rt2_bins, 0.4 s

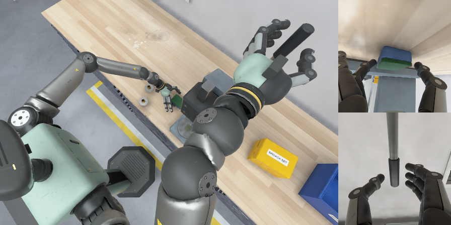R 664 -290 798, 100 2 -3, -2 100 0, 47, tips 0 -33 145, 23 32 147, 0 32 147, -23 32 147. L 691 2 32, 24 -64 -73, 93 36 0, 88, tips 0 56 146, 23 -101 130, 0 -50 147, -23 -101 130. Camera 344 -278 1049, 22 23 -95, 70 -71 -1

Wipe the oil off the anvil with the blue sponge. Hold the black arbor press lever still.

0 132 128 127 128 128 128 158 128 126 128 128 128 128 128 128 128 128 128 128 129 126 124 128 128 128 62 128 128 128 128 128 128 128 128 128 128 128 128
